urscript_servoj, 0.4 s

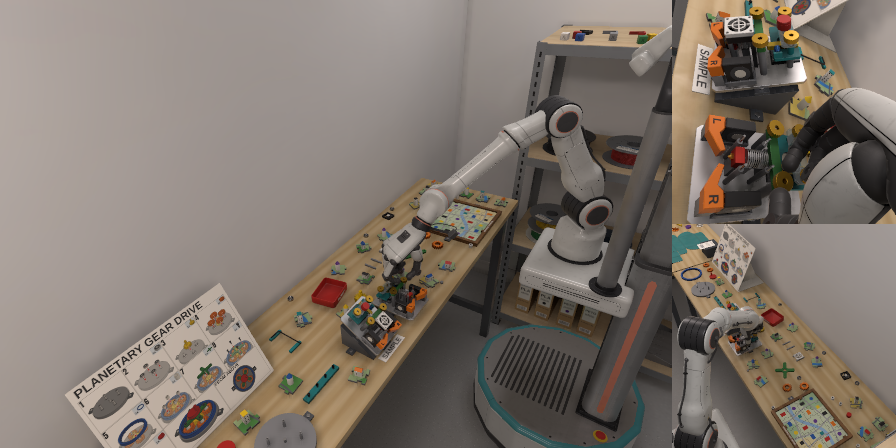R joints -42 20 109 29 21 -53, 478 463 68, -1 -1 -100, 50 87 -1, 9, tips 25 45 155, 25 88 156, 9 62 105, -14 57 94, -30 55 85. Torso joints 504. Base. Camera -60 1421 1004, 54 -65 -54, -80 -60 -8
servoj([-0.7395, 0.3575, 1.9042, 0.5099, 0.3733, -0.9270])
rq_move(238)
set_thumb([0.025, 0.045, 0.155])
set_index([0.025, 0.088, 0.156])
set_middle([0.009, 0.062, 0.105])
set_ring([-0.014, 0.057, 0.094])
set_little([-0.030, 0.055, 0.085])
set_torso([0.504])
set_base([0.000, 0.000, 0.0000])

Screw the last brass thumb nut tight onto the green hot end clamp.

servoj([-0.6833, 0.4069, 1.8281, 0.6595, 0.5881, -1.4106])
rq_move(239)
set_index([0.025, 0.087, 0.156])
